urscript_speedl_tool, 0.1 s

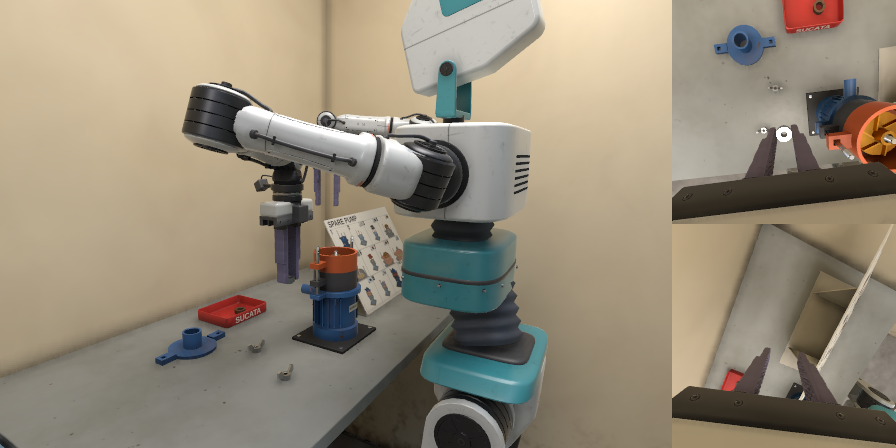R -29 154 1401, 0 100 0, 96 0 -28, 50. L -104 263 911, 0 100 0, 52 0 85, 27. Base. Camera 457, 0 16 99, 100 -1 0

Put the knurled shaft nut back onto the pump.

speedl(in_tool([0.000, 0.000, 0.000, 0.00, 0.00, 0.00]), a=5) # right
rq_move(155) # right
speedl(in_tool([-0.024, 0.103, -0.216, 0.00, 0.02, -0.66]), a=5) # left
rq_move(254) # left
set_base([0.000, 0.000, 0.00])
